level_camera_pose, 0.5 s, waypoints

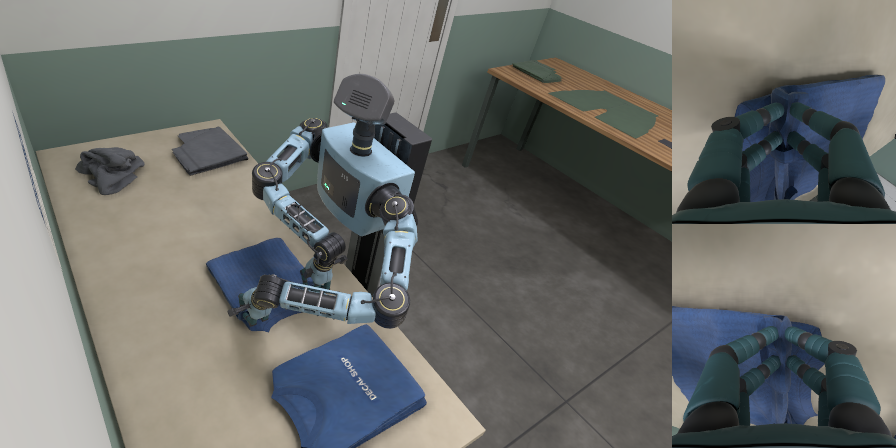R 54 1098 1003, -14 97 21, 54 25 -80, 4, tips 19 -12 129, 19 8 128, -19 10 129, -19 -11 129. L -124 1097 889, -27 87 41, -48 -49 72, 4, tips 19 13 129, 19 -8 128, -19 -9 129, -19 11 129. Base. Camera 1148, 7 64 77, 99 -12 0
R514774501486597521554525420004t500500500i500500500m500500500r500500500 L469774472473587541452451572004t500500500i500500500m500500500r500500500 B500500500

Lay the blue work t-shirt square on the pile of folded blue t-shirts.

R515775499490599513555516418031t500489501i500516503m500514502r500488502 L470775470480593531449463578031t500510501i500484504m500485503r500513502
